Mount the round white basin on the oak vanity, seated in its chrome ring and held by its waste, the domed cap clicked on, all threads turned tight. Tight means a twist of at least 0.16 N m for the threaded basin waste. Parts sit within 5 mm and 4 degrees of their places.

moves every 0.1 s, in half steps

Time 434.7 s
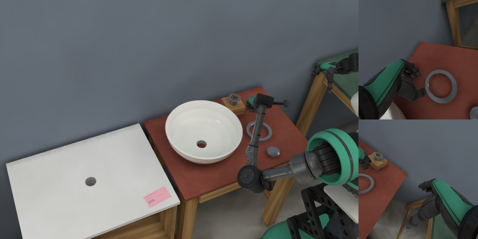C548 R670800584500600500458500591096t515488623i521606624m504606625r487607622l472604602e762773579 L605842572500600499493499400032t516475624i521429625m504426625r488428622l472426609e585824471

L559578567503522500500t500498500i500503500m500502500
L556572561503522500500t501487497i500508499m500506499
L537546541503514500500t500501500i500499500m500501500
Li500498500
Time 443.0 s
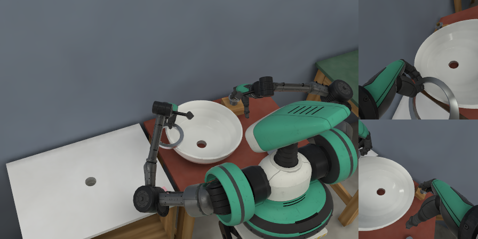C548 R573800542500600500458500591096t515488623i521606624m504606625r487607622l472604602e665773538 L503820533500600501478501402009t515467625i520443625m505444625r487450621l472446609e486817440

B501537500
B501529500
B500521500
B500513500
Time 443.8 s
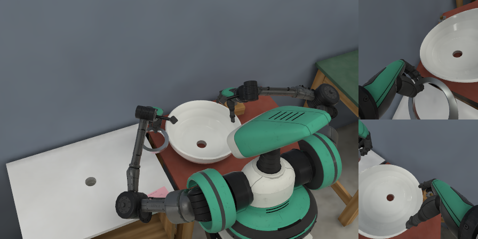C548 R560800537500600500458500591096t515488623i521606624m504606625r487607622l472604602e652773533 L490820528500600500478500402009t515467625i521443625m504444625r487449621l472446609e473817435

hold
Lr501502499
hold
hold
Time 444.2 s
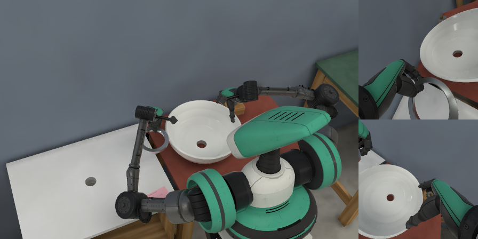C548 R560800537500600500457500591096t515488623i521606624m504606625r487607622l472604602e652773533 L490820528500600501478500402009t515467625i521443625m504444625r488449621l472446609e473817435

L467520486500506500500t500479493m500507497
L433540471500512500500t500481493i500510496
L413552464500514500500t500482494i500509497
L414552466500514500500m500506498
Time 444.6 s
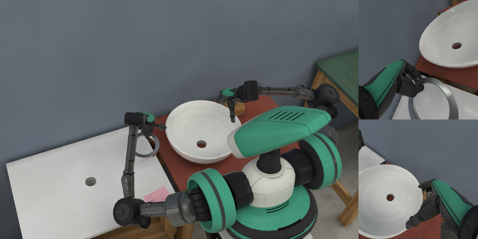C548 R560800537500600500457500591096t515488623i521606624m504606625r487607622l472604602e652773533 L479826524500600501472501404009t515468625i521443625m504444625r488450621l472446609e472817427

L416554464500514500500t500482494i500508497
L417552465499514502500
L417552465499514502500t500483494
L417552465499514502500i499507498
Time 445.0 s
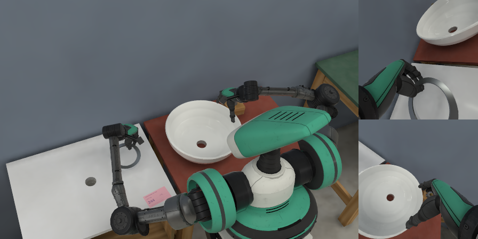C548 R560800537500600500458500591096t515488623i521606624m504606625r487607622l472604602e652773533 L462838517500600501462500408009t515468625i522443625m504444625r488450621l472446609e471817419

L416552464500514500500
L416550464500514500500
L417550465499514502500
L419552467499514502500
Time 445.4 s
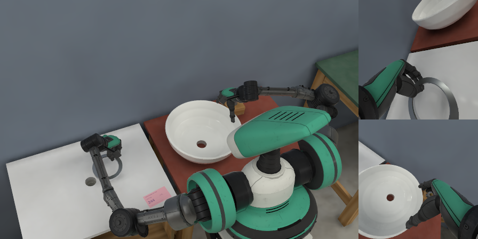C548 R560800537500600500458500591096t515488623i521606624m504606625r487607622l472604602e652773533 L444848510500600501453501412009t515468625i521443625m504444625r488450621l472446609e470816418

L417552465499514502500
L423548468499512502500
L450530479500508503500
hold
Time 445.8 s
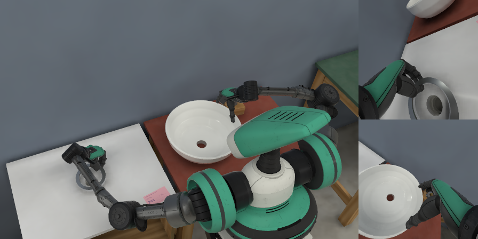C548 R560800537500600500458500591096t515488623i521606624m504606625r487607622l472604602e652773533 L430858503501600501445501416009t515468625i521443625m504444625r488450621l472446609e469814424

hold
hold
hold
hold
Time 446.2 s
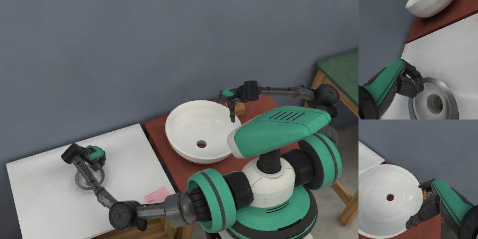C548 R560800537500600500458500591096t515488623i521606624m504606625r487607622l472604602e652773533 L430858504500600501445500416009t515468625i521443625m504444625r488450621l472446609e469814424

L500510497
L501522496
L501524496
L501518498
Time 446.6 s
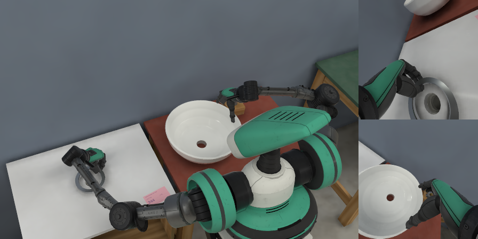C548 R560800537500600500457500591096t515488623i521606624m504606625r487607622l472604602e652773533 L430862503500600501445500416009t515468625i521443625m504444625r488450621l472446609e470815423

L500510500
L500506500t500488497i500506498m500504498r500501500
L500502500t500496499i500502499m500502499r500501500
Lt500501500i500499500m500499500r500499500
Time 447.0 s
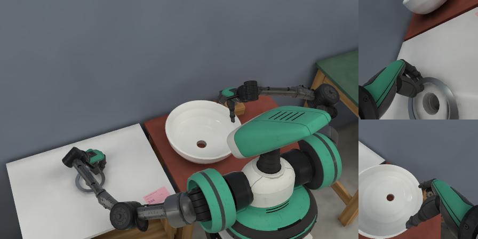C548 R560800537500600500458500591096t515488623i521606624m504606625r487607622l472604602e652773533 L430864503500600501445500416010t515468625i521443625m503444625r488450621l472446609e470815424

Lt500501500l500498500
Lt500502500i500498500m500498500r500498500l500497500
Lt500502500i500498500m500498500r500497500l500496500
Lt500505500i500494500m500493500r500492500l500493500
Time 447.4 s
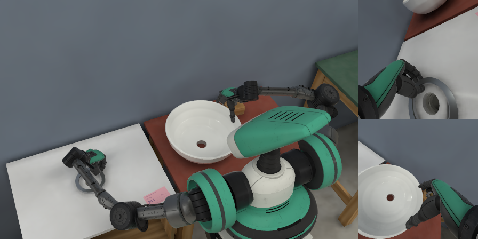C548 R560800537500600500458500591096t515488623i521606624m504606625r487607622l472604602e652773533 L430864503500600501445500416015t515471625i521440625m503442625r488447621l472443609e470815424

Li500492500m500491500r500486500l500491500
Li500494500l500491501
Lt500500499r500491500l500492500
hold
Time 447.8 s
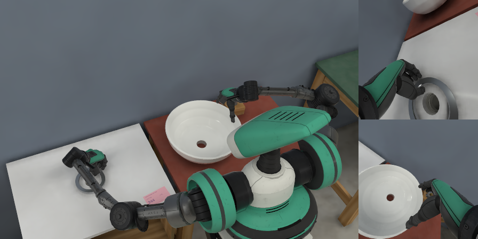C548 R560800537500600500458500591096t515488623i521606624m504606625r487607622l472604602e652773533 L430864503499600501445500416026t515475625i521433625m503433625r488434621l472433609e470815424

hold
Lm501500500
hold
hold
R506510515503480497500t500505501i500495501m500494500r500495500l500496502 L516464506502504501500
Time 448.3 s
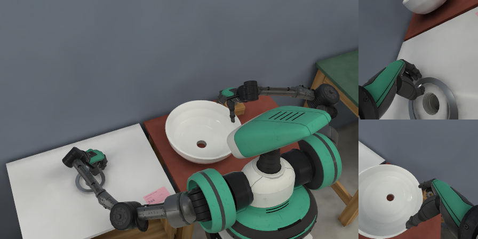C548 R560800537500600500457500590096t515488623i521606624m504606625r487607622l472604602e652773533 L430863503500600501445500416026t515474624i521433625m504433625r488432621l472430609e470815424

R511522530505460494500t500511501i500489501m500489500r500489500l500492504 L537432512503510503500t500503500i500497500m500497500r500497500l501497500
R518528538505450494500t500511501i500488501m500488500r500488500l500492504 L559420520503516505500t500509500i500491500m500491500r500491500l501491500
R519530537505448494500t500512500i500488500m500488500r500488500 L575432525503518505500t500512500i500488500m500488500r500489500l501491500
R519530534507448495500t500512500i500489500m500488500r500488500l501494503 L585442529505522504500l500493500
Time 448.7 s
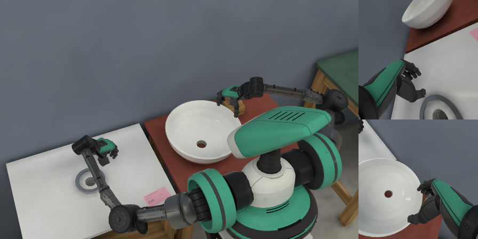C548 R563806544505600505428500569074t515502624i521590626m504591625r488592622l472596607e661777530 L442848507496600504436500423044t515483624i521423625m504423625r488423621l473422609e469815421

R517528532507448495500t500512500i500489500m500488500r500488500l501490503 L593448532506524505500l500495500
R520528529508450496500t500505500i500499500m500499500r500494500 L596450535506526505500
R522528526508450496500t501518499i500492500m500496500r500495500l500491501 L597450533508526506500
R525528523508450496500t500503500i500496500m500496500r500497500l500496500e535504480 L597450533509526505500
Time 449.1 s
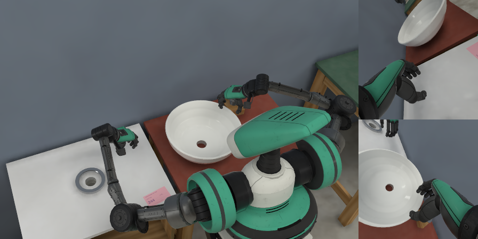C548 R567812550505599512408500539051t515517624i521582626m504584625r488582622l473584609e669781525 L462838515492599510423500436050t515486624i521421625m504420625r488421621l473418609e470816422

R525528520510448498500t500502500m500495500r500497500l500497500 L597450533507524504500
R524528518511448499500t500503500i500496500 L596448535507524504500
R527530514508450499500t500498500i500500499m500498500 L596450535509524505500
R530528514508450499500i500501500m500499500 L597456533509526505500
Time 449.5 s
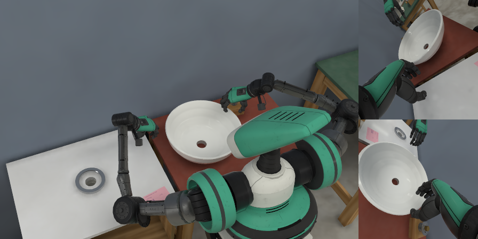C548 R573818554501598519400500504047t515517624i521578625m504580625r488580622l473583609e675782522 L481828522490598517413500450050t515486624i521421625m504420625r488421621l473418609e472817430

R532528511510448500500i500502500 L599464535509526505500
R532528508512448502500 L600474536510526503500
R531528507509452502500 L595484532509526502500
R517518504504470501500 L562492520
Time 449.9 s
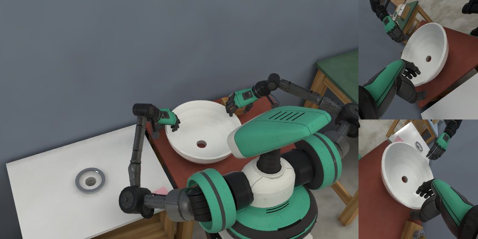C548 R579824556492597524405500470050t515514624i521580625m504580625r488580622l473583609e679784518 L501823529491597524406500467050t515486624i521421625m504420625r488421621l473418609e476817440

R506506502 L522496508503506500500
hold
hold
hold
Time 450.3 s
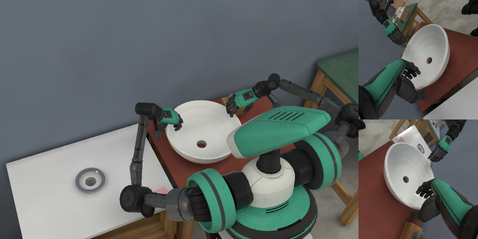C548 R579824556492597524405500468050t515514624i521580625m504580625r488580622l473583609e679784518 L502823529492596525405500468050t515486624i521421625m504420625r488421621l473418609e477818442

L500500500
R500514500 L502514501
R501538498 L503538503
R501556498 L505556504
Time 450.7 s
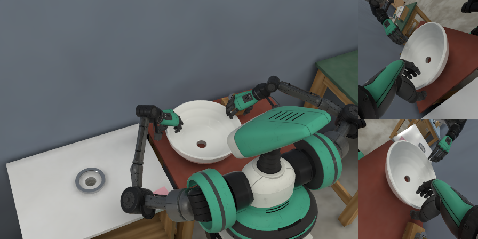C548 R579829556492597524405500468050t515514624i521580625m504580625r488580622l473583609e679785518 L503828530492597525405500468050t515486624i521421625m504420625r488421621l473418609e477819441

R498558499 L507558504
R494554498e497508500 L509554505
R491550498 L510550503
R491548498 L510548503
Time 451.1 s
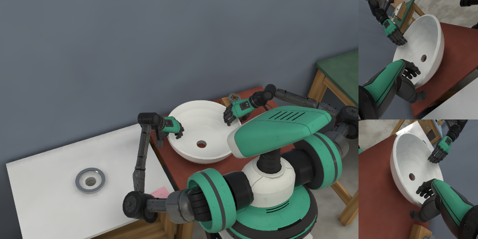C548 R577840556492597524405500468050t515514624i521580625m504580625r488580622l473583609e679787518 L504839531492597525405500468050t515486624i521421625m504420625r488421621l473418609e479823438

R491548495 L512548505
R493536496 L510536503
hold
R498504499 L501502498
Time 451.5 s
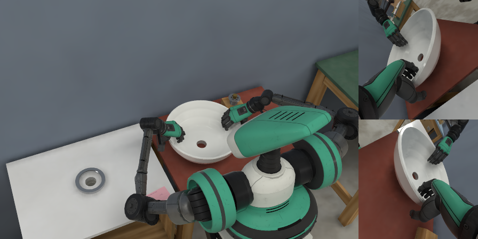C548 R576846555492597524405500468050t515514624i521580625m504580625r488580622l473583609e678790518 L506845531492597525405500468050t515486624i521421625m504420625r488421621l473418609e481825436

hold
Rt500505500i500495500m500495500r500495500l500496500 Lt500494500i500505500m500505500r500505500l500506500
hold
Rt500505500i500495500m500495500r500495500 Li500505500m500505500r500505500l500506500
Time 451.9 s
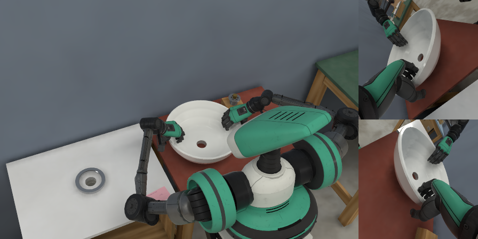C548 R576846555492597524405500468042t515518624i521575625m504575625r488576622l473579609e677790518 L506845531492596525405500468041t515481624i521425625m504425625r488425621l473423609e481825436

Rt500504500i500495500m500495500r500495500l500496500 Lt500496500i500505500m500505500r500505500l500505500
Rt500504500i500495500m500495500r500495500 Li500505500m500505500r500505500l500506500
Rt500504500i500495500m500495500r500495500l500496500 Lt500497500i500505500m500505500r500504500l500505500
Rt500504500i500495500m500495500r500495500l500496500 L500500500t500497500i500505500m500505500r500504500l500505500
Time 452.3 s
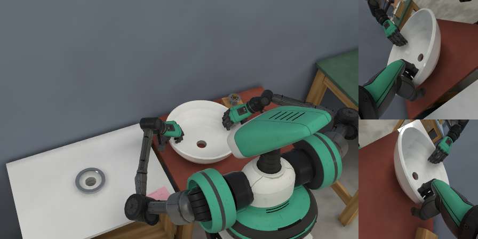C548 R576846555492597524405500468032t515523624i521570625m504570625r488570622l473575609e677790518 L506845531492596525405500468032t515478624i521431625m504430625r488430621l473430609e481825436

Rt500504500i500495500m500495500r500495500l500496500 Lt500497500i500505500m500505500r500504500l500505500
Rt500504500i500495500m500495500r500495500l500496500 Lt500496500i500505500m500505500r500504500l500505500
Rt500504500i500494500m500495500r500495500l500496500 Li500505500m500505500r500504500l500505500
Rt499504500i500494500m500495500r500495500l500495500 Lt500496500i500505500m500505500r500504500l500505500
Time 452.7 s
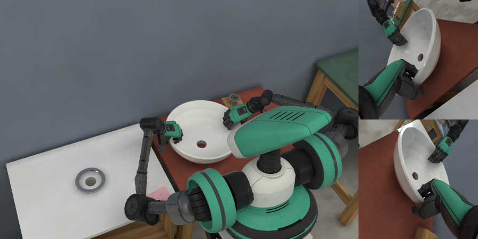C548 R576846555492597524405500468022t516527624i521564626m504563625r488564622l473570609e678790518 L506845531492596525405500468023t515474624i521436626m504437625r488435621l473436609e481825436

Rt499505500i500499500m500495500r500495500l500495500 Lt500496500m500505500r500504500l500505500
Rt500505500m500494500r500495500l500495500 Lt500496501i500500499m500505500r500504500l500504500
Rt500505500m500499499r500495500l500495500 Lt500496500i500500499m500501499r500504500l500505500
Rt500505500m500500499r500494500l500495500 Lt500495500m500500499r500504500l500505500
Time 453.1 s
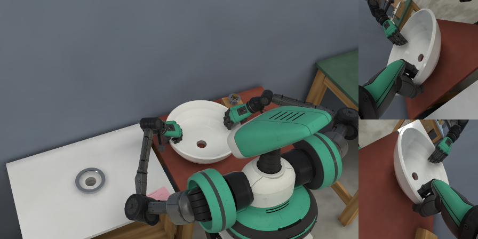C548 R576846555491597524405499468015t515533625i521564626m504561626r487560622l473563609e677790518 L506845531492596525405501468017t515470625i521437625m504439626r488440621l472442609e481825436

R502500501501500498500t500505500r500499499l500494500 Lt500494500i500499500r500504500l500505500
Rt501507498i500495499m500497499r500497499l500495500 Lt500495500r500504500l500504500
R503502503t501508497i500494498r500496498 Lt500495500r500505500l500503500
Rt501509497i500493498m500495499r500497499l500498500 Lt500493497i499503499m500502499r500501500l500495500
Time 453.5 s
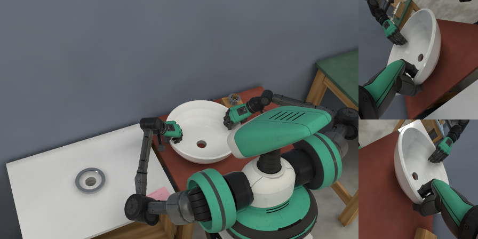C548 R576846555492597525405500468012t515535624i521562625m504561625r487560622l473558609e677790518 L506845531492596525405501468014t515466625i521436625m504438625r487443622l472446609e481825436

Rt500510497i500493498m500495499r501496499 Lt502477491i499511497m500506498
Rt501511497m500495499 Lt505463481i499519493m500510496r500500499
Rt501512496 Lt505461478i499520492m500512495r501503498
Rt501514495i499493498m500494498 Lm500513494r501506498
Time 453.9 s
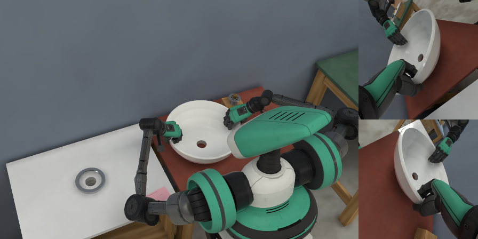C548 R576846555491597525405500467011t515535624i521562625m504560626r488559622l473557610e678790518 L506845531493596525405501468009t515463624i520439624m504438625r488442621l472441609e481825436

Lt505463479r501507497
Rt501516495i499492498r500496498 Lm501513494r500506498
L502500501497498503500
Rt501518493i500491497m501493497
R499492502 L500490503
R494476501t502520493i500490497m501492497r500497499 L499474502
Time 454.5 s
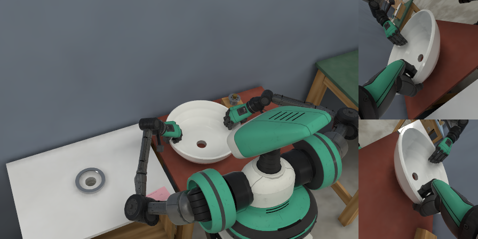C548 R576846555491597524405500467011t515535624i521561625m504560625r487559622l473557610e678790518 L506845531493597525405502469009t515463624i520439624m503438625r487442622l472440609e481825436

R483460496t502521492m500492497 L490458500
R464448491t500523491i499491497 L477448494
R443450479t499527489r500498499 L459450487
R425454475t501526489i500493497 L446456484t504461477m501509496r501502499
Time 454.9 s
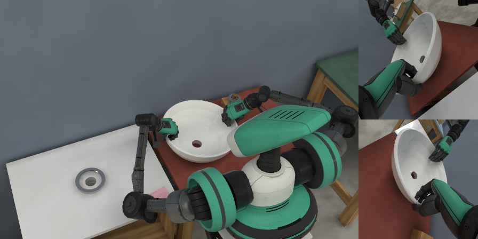C548 R571841555493597524405501468006t517533625i520555624m504553623r487556621l473557610e674790521 L500840530492597524405500468007t517464624i520442623m504442623r487445621l472440609e478822436

R414458473t501527488i500493497e437498539 L436460483
R406464472t501528488m500498499e427498541 L427468481
R421472476t501529487i499492497e438500532 L443472484
R453476482500498503500t501530487 L474476491r500502499
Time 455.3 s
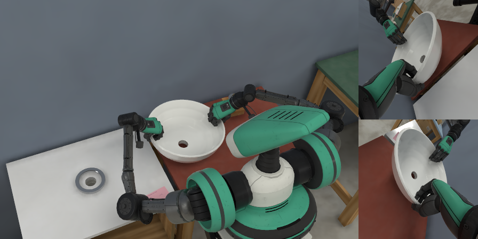C548 R555838551493597524405501468006t518533624i521554623m504554623r487555620l473557610e662791528 L484837527493597524405501468007t517465624i520443623m505443623r488446620l472440609e474819434

Rt501531486i500491496m500497499r500499500
R495478488t501532486i500491496
Rt501533485i500490496
Rt502534484m500497498r501498500 B499504500
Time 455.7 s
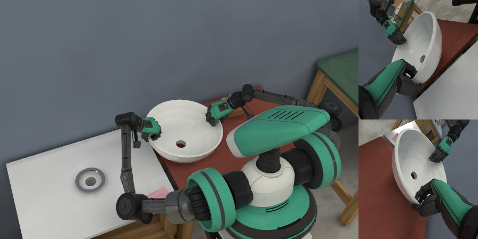C548 R554837551492597523405500468005t518533625i521554623m504553623r487555620l473557610e662791528 L484836527493597524405501468007t518465624i520443623m505443624r488446620l472440609e474819434

Rt502535483i499490495m500496498 B497514499
Rt502536482i499489495 B494526498
R484476484503500500500t502537481r500498499 B492532497
Rt502538481i499488495r500497499 B493529498
